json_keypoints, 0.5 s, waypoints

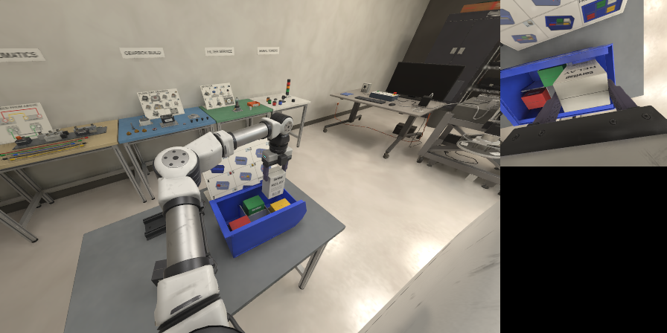R 680 -389 246, 0 0 -100, 0 -100 0, 79. Base. Head -28 36. Camera 247 -41 685, 71 -38 -59, -47 -88 0
{"arm": {"points": [680.0, -388.8, 365.6, 680.2, -339.3, 245.6, 680.5, -438.3, 245.6]}, "base": [0.0, 0.0, 0.000], "head": [-0.489, 0.629]}

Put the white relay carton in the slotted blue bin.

{"arm": {"points": [679.6, -388.6, 284.9, 679.7, -340.6, 164.8, 680.1, -436.9, 164.9]}}
